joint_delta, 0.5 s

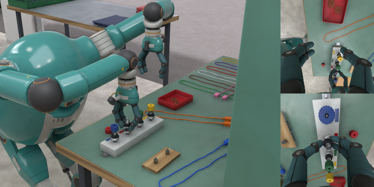R joints 126 40 -72 103 100 -93 -89, 438 29 71, 0 0 -100, -100 -2 0, 21, tips 0 -19 145, 12 19 146, -12 20 147. L joints 151 99 -88 131 -57 98 66, 357 258 175, 1 0 -100, 100 2 1, 69, tips 0 44 145, 12 -43 147, -12 -42 147. Torso joints 325. Base. Camera 1192 -771 704, -60 68 -42, 75 66 0

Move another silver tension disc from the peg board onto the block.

R486498493505484510502506t500496500i500504500m500505500 L500500500500500500500501t500500500i500500500m500500500 B500500500
